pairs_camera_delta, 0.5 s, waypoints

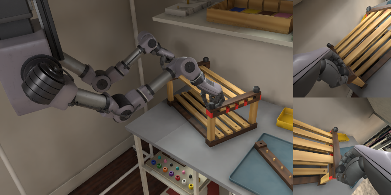R 283 28 1192, 10 84 54, 99 -3 -15, 22, tips 16 29 124, 22 66 125, 5 66 125, -11 40 61, -27 38 55. L 121 -152 1505, 11 84 53, -96 22 -16, 21, tips 14 -29 124, 22 -65 125, 5 -64 125, -11 -40 61, -27 -37 55. Base. Camera 924, -11 -84 -54

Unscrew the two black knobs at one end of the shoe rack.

R: position x=-1 y=+1 z=-2 rotation rx=-7.1 ry=-53.9 rz=-34.7 grip=-15 thumb thumb_x=+1 thumb_y=+17 thumb_z=-5 index index_x=-1 index_y=-10 index_z=-3 middle middle_x=+0 middle_y=-7 middle_z=-2 ring ring_x=+0 ring_y=+1 ring_z=-3 little little_x=+0 little_y=+2 little_z=-3 | L: position x=+2 y=-1 z=+1 rotation rx=-6.6 ry=-54.2 rz=-34.2 grip=-15 thumb thumb_x=+3 thumb_y=-17 thumb_z=-5 index index_x=-1 index_y=+9 index_z=-3 middle middle_x=+0 middle_y=+9 middle_z=-4 ring ring_x=+0 ring_y=-1 ring_z=-4 little little_x=+0 little_y=-1 little_z=-2
